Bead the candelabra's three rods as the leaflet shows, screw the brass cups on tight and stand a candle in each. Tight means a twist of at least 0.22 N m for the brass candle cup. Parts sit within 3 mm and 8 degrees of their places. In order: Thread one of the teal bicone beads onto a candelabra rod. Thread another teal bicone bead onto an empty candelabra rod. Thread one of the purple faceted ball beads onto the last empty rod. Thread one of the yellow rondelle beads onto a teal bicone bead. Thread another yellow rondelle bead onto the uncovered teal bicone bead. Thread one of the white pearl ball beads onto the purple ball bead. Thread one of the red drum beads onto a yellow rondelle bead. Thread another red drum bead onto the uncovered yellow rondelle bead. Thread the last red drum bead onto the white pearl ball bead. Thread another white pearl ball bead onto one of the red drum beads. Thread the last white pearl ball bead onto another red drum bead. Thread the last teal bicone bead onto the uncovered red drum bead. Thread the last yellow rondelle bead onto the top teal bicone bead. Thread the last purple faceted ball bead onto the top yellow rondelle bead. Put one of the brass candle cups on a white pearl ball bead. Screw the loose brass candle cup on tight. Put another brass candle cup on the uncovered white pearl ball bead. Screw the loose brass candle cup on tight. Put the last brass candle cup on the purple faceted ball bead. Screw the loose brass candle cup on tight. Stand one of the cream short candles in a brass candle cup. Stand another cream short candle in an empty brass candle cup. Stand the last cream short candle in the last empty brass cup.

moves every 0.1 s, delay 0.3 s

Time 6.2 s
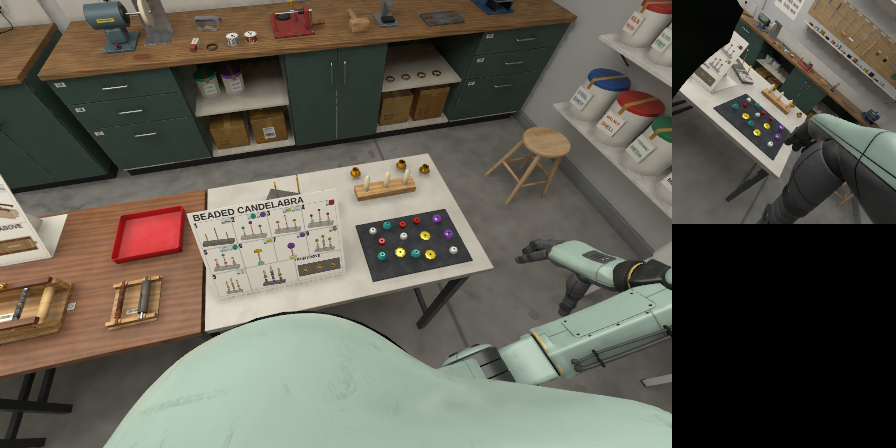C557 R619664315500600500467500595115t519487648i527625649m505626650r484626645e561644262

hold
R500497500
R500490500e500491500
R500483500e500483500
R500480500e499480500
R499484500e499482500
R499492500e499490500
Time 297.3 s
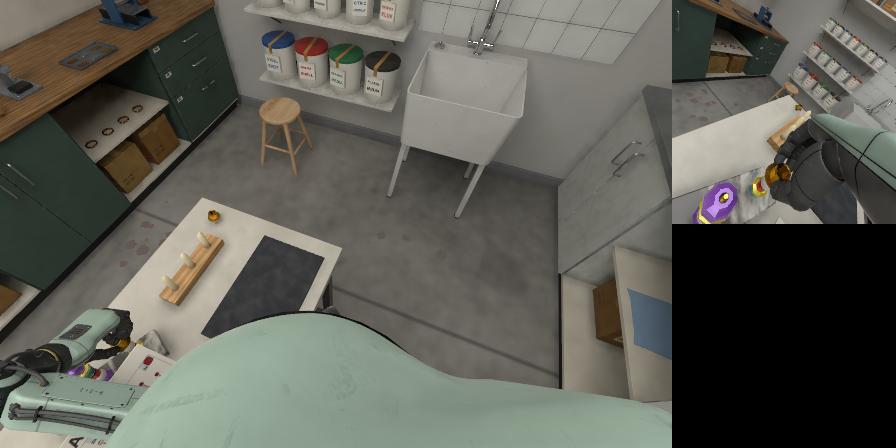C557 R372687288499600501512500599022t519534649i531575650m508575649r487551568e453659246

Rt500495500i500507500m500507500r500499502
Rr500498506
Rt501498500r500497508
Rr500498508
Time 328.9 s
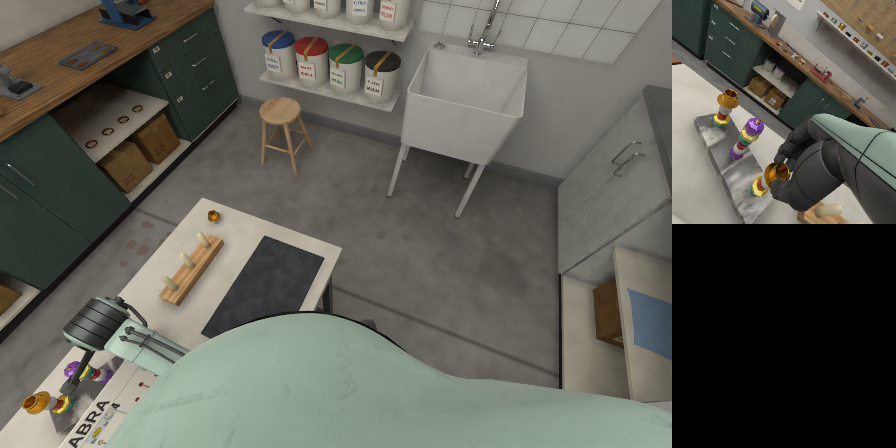C557 R372687288500600499410500543021t519535648i531575650m508576649r487551568e473666251

R500500500500537500500
R500500500500538500500
R500500500500540499500
R500500500500541498500
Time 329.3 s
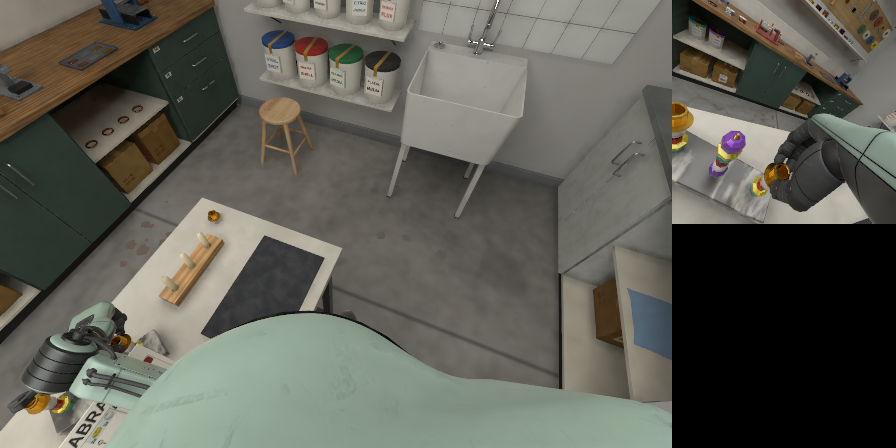C557 R372687288500600499445500583021t520535648i531575650m508575649r487552567e470665248

R500500500500534499500t501505499i499497499m500498499
R500500500500518499500t500501500i500499500m500499500
Rt500499500i500501500m500501500
Rm500501500
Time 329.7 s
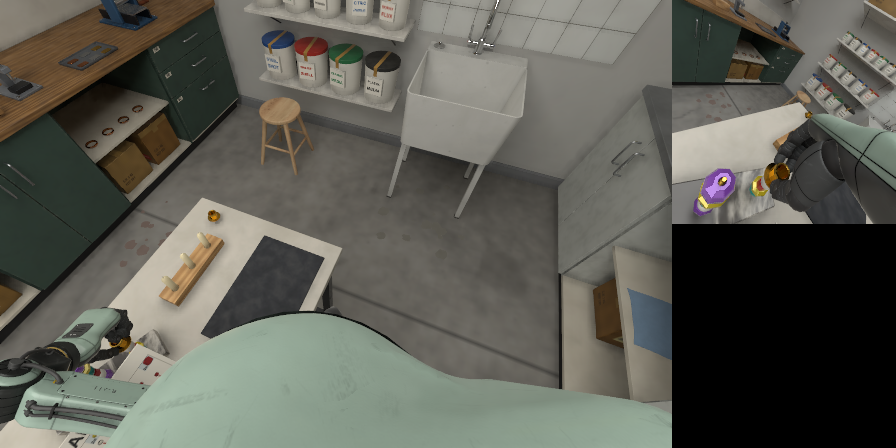C557 R372687288499600500502500600021t520535648i531575650m508575649r487552567e457661246

Rt501499500i500501500m500501500
Ri500502500m500502500
Rt500496500i500505500m500505500
Rt500495500i500507500m500506500r500498505
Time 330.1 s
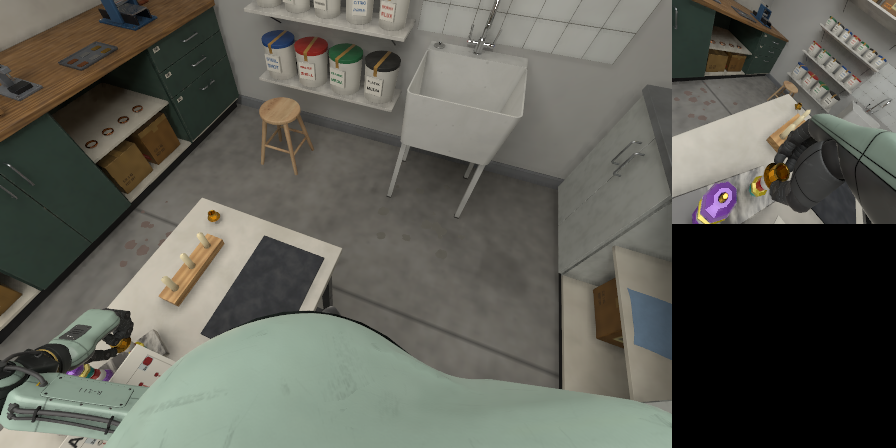C557 R372687288500600500512500599024t519533648i531577650m508576649r487552567e452659246

Rm500505500r500496508
Rt500499500r500497508
Ri499500500r500499506
R500500500500492500500r500500504
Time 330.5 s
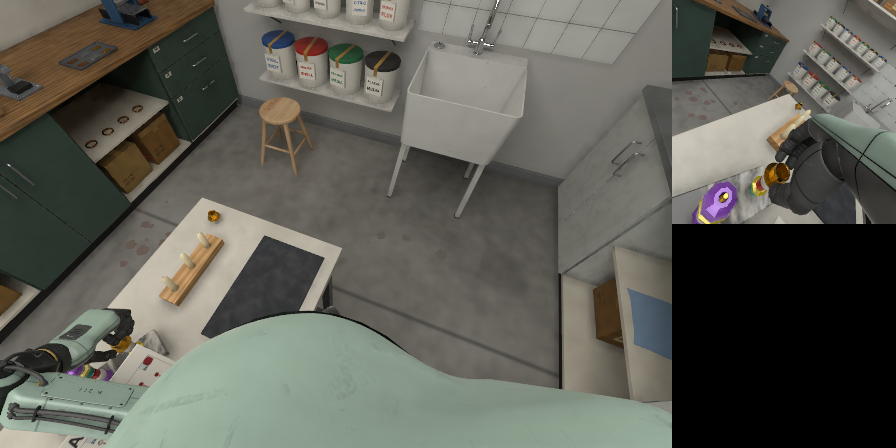C557 R372687288500600500512500599034t519529648i531583650m508582649r487551570e453659246

R500500500500474500500r500500503
R501500500500461500500
R502499500500459501500
R501500501500461501500
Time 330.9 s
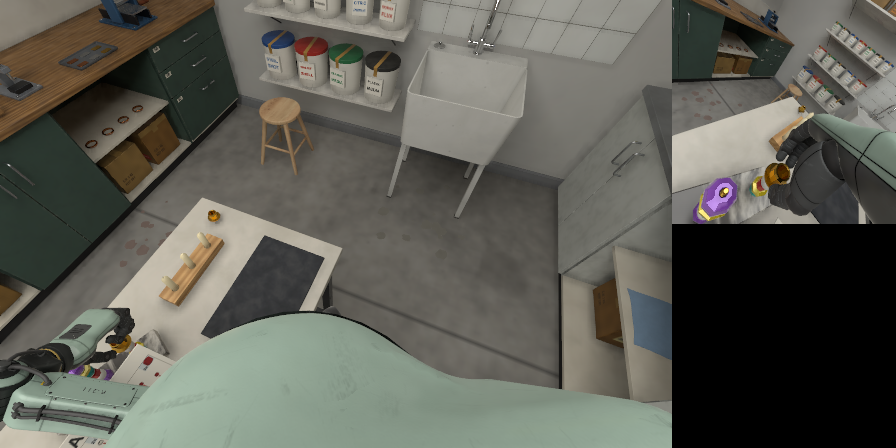C557 R372687288501600500493500600036t519529648i530584650m508583649r487548579e457661246

R500500501500462501500
R500500500500464501500
R500500500500465501500
R500500500499465501500
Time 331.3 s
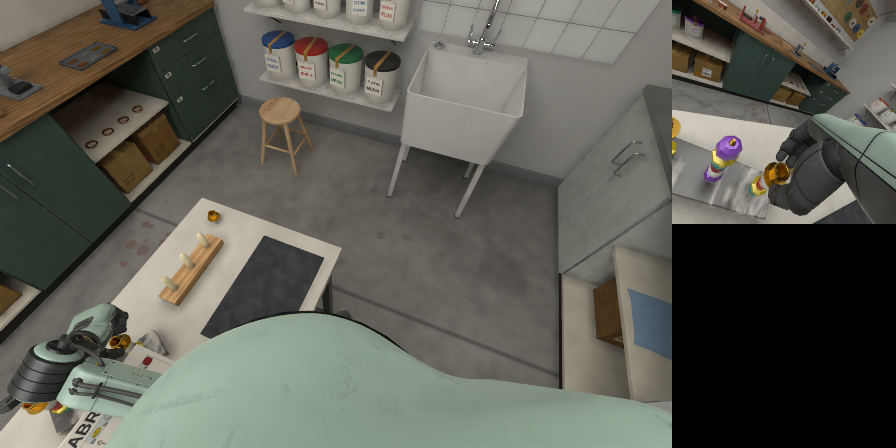C557 R372687288501600500437500578036t519529648i530583650m508583649r487548579e469665248

R501500500499466501500
R500500501500466501500
R500500501500465501500
R500499501499464500500
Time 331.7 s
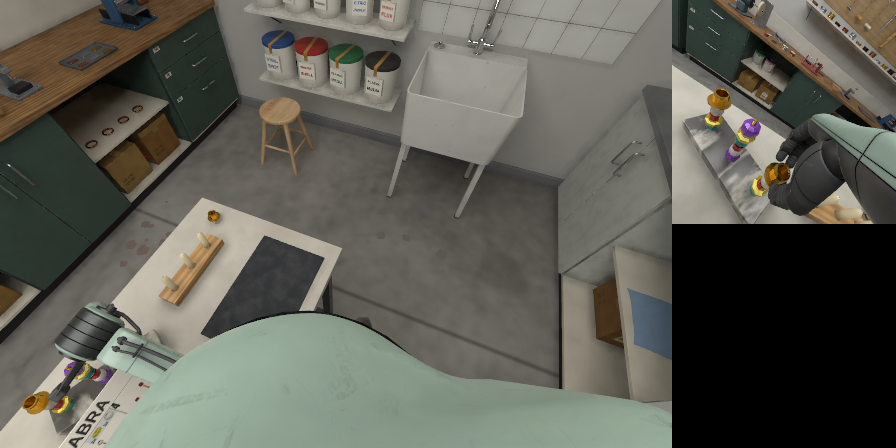C557 R372687288500600500406500535036t519529648i530583650m508583649r487548579e473666251

R500500500499463500500
R499500500499462500500
R500500501499460500500
R500499501499458500500t500501500i500498500m500499500
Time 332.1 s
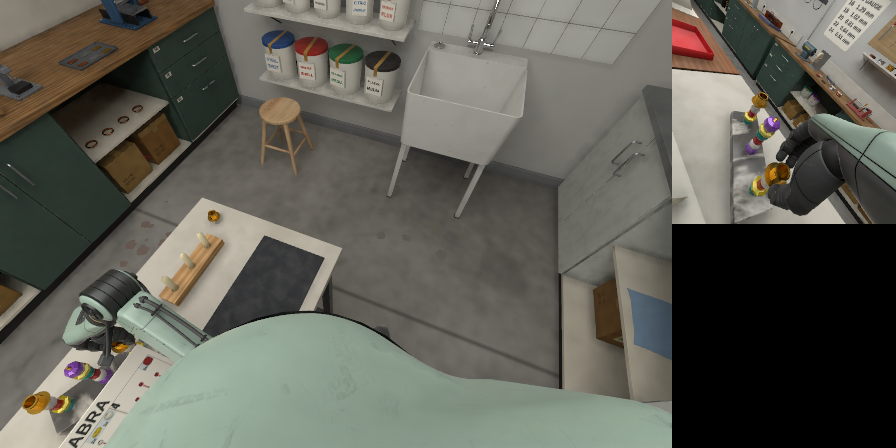C557 R372687288500600501401500487036t519529648i530583650m508583649r487548579e470665256

R500499500500457499500t500505500i500495500m500496500
R500500500500456499500t500508500i500495500m500492500
R499499500499469499500t500509500i500494500m500496500
R500499500499488499500t500503500i500494500m500496500
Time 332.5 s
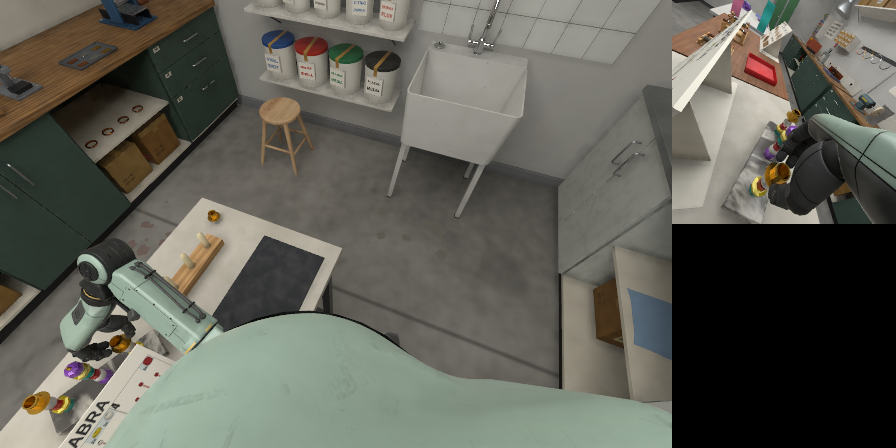C557 R372687288499600501433500425032t520530648i530581650m508582649r487548579e456657268

Rt499500500i500499500m500499500
Rt500504499i500498499m500498500r500500499
Rt500509497i499497498m500497498r500500496
Rt501508498m500497499
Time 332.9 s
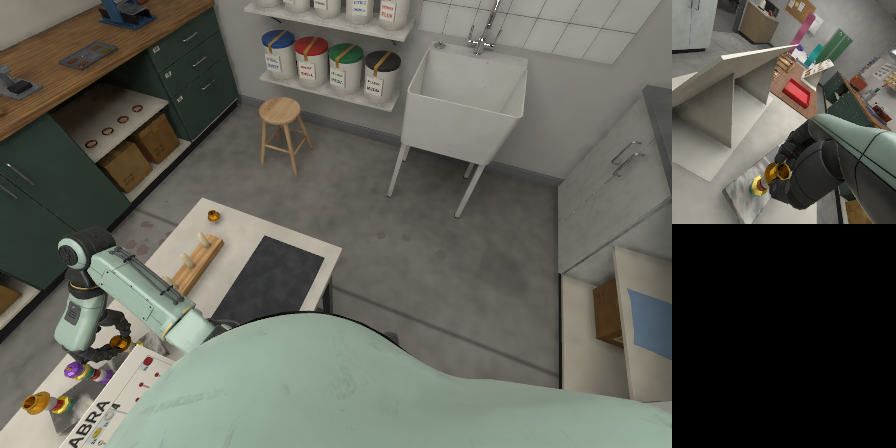C557 R372687288500600500457500410023t520534649i531577651m508577650r487548579e450652272

R500499500500514500500t500506498m500498499r500500496
R500499500500533500500t500505499r500500497
R500499499500542500500r500500497
R501499499500542501500t501507498m500497499r500501497
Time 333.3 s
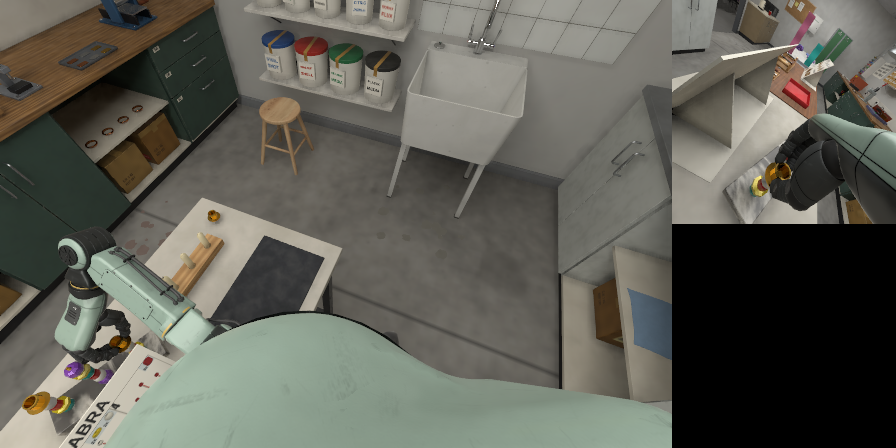C557 R372687288501600500449500414022t520536648i530577650m508577649r487548575e452653271

R500500500501541501500t502508498i500496499r500501497
R500500500501540500500t503509498r500501497
R500499500500538500500m500496499r500501497
R500499500500536501500i499496499
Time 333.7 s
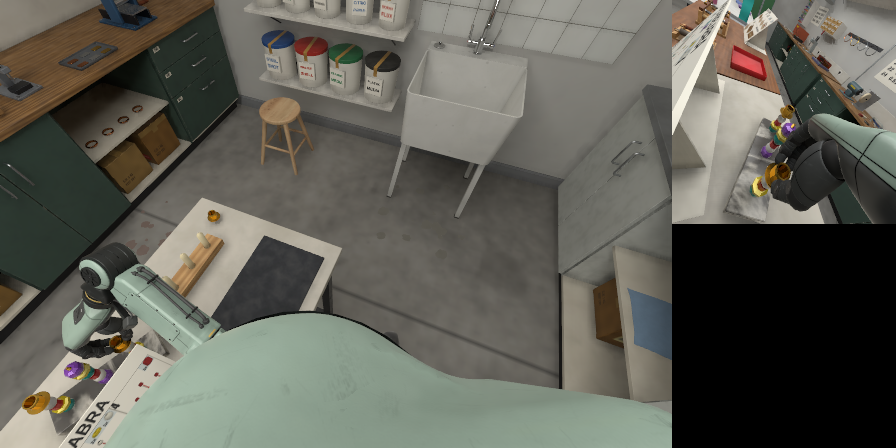C557 R372687288500600499411500455022t518536648i530577649m508577649r487549572e461660264

R500500500501535500500r500501498
R500500500501535500500
R500500500501535500500
R499500500501534500500
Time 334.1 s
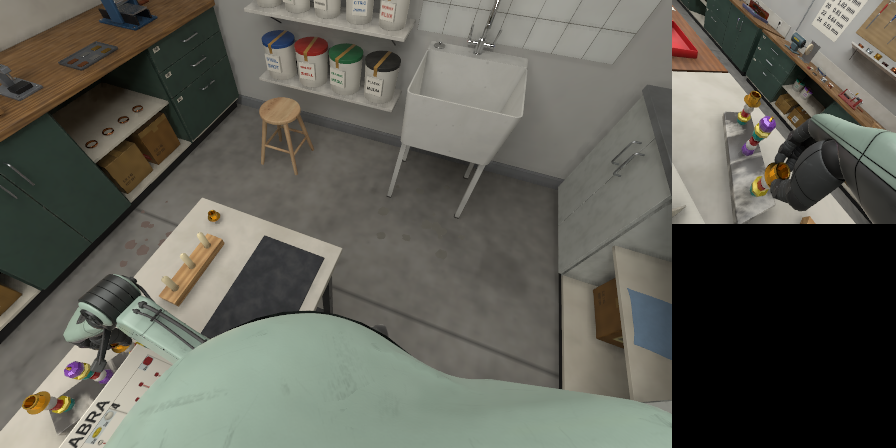C557 R372687288500600499401500512021t519536648i531577649m508576650r487550568e471665255

R499500500501534500500
R500500500500534499500
R500500500500536499500
R499500500500538499500
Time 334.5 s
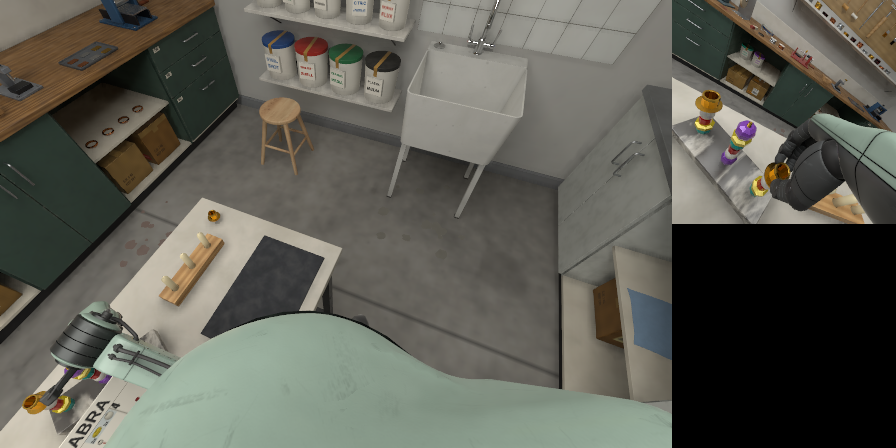C557 R372687288500600500421500561021t520536648i531576649m508576649r487551567e473666249

R499500500500539499500
R500500501500541499500
R500500501500539499500t501507499i500497500r500501500
R500500501500525499500t500503500i500499500m500499500r500501500
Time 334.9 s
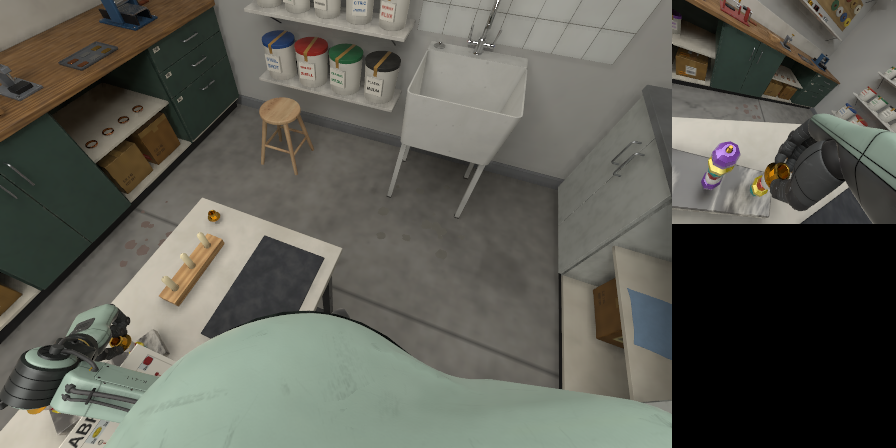C557 R372687288499600499466500594021t520535648i531576649m508576649r487551567e466664247

R500500501500509499500t500501500i500501500m500501500r500499500
Rt501500500m500501500r500499500
Ri500502500m500501500
Rt501500499i500502500m500502500
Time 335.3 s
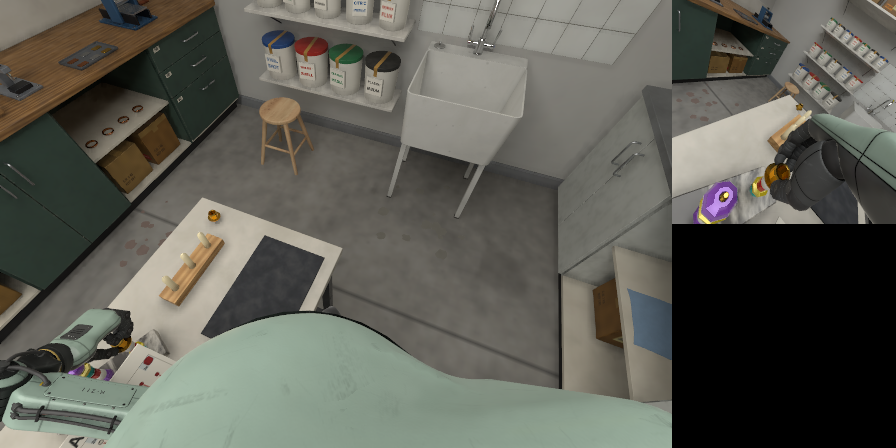C557 R372687288499600500512500599023t518534649i531576650m508576650r487552567e454659246

Rt501498499i500504500m500504500
Rt501495499i500505500m500506500r500499504
Rt501495500m500505500r500499506
Rt500497500r500498508
